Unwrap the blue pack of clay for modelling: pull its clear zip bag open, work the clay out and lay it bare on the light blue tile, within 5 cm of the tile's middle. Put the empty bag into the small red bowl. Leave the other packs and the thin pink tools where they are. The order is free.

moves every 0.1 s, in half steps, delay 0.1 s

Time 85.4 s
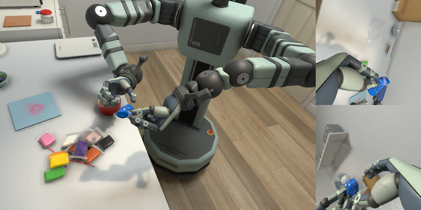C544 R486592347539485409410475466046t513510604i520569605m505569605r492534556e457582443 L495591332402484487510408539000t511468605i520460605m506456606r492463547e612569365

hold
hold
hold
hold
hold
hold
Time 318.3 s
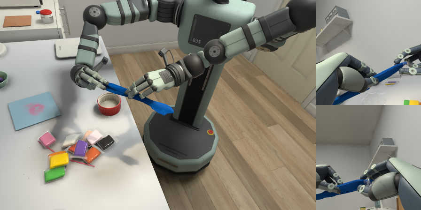C544 R474595360579501439463422450008t513529604i520550606m505549604r492534550e451590456 L492594353422560480529563572000t515466604i519458605m505460606r492464547e596540380

R498496503r500500502
Ri500499500r500499502
Rt500501500
Rr500500502
R503498502
Rt500503499i500498499m500499500
R500498503r500500499
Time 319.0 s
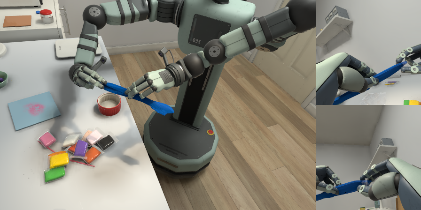C544 R473595360579501439463422450007t513530604i520549605m505549605r492534554e451590457 L492594353422560480529563572000t515466604i519458605m505460606r492464547e596540380

R498496503
R496496505t500503499r500500498
R496496505i499498499m500499500
Rt500504499r500500498
hold
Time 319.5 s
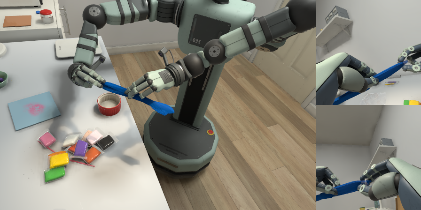C544 R471594361579501439463422450005t513530604i520548605m505548605r492534551e451590457 L492594353422560480529563572000t515466604i519458605m505460606r492464547e596540380

hold
R502498501r500501499
R500498503
R499498504t500502500
R496498505i500498500
Rr500500501
Rr500499501
